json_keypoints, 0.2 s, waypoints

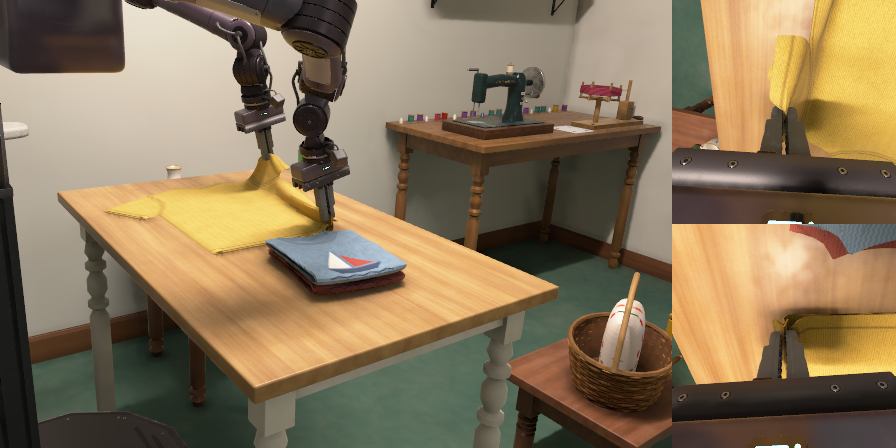R 512 -160 817, 23 0 -97, -97 0 -23, 5. L 551 153 873, 23 0 -97, -97 0 -23, 3. Base. Camera -223 -1171 1211, 57 76 -32, 81 -59 5
{"right": {"points": [484.7, -159.9, 933.9, 523.8, -159.6, 819.8, 499.7, -159.5, 814.2]}, "left": {"points": [523.4, 153.1, 990.3, 539.5, 152.8, 870.8, 562.2, 152.8, 876.2]}, "base": [0.0, 0.0, 0.000]}

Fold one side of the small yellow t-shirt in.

{"right": {"points": [471.7, -159.1, 935.3, 518.4, -159.2, 824.0, 493.2, -159.1, 816.5]}, "left": {"points": [495.8, 153.0, 997.2, 520.4, 152.7, 879.3, 539.8, 152.7, 885.1]}, "base": [-0.2, -0.1, 0.000]}
